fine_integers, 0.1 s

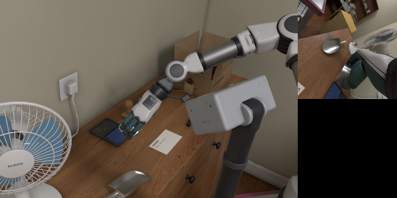R 638 336 119, 28 36 -89, -79 61 0, 53, tips 16 12 124, 21 80 125, 4 81 125, -13 80 121. Camera -188 502 781, 82 -20 -54, -19 -98 8
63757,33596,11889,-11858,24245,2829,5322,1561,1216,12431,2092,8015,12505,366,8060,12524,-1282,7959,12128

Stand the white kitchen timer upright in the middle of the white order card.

65560,28168,11975,-9706,21803,4049,3869,1563,4043,11884,2017,6760,12365,403,7197,12367,-1252,7563,12127
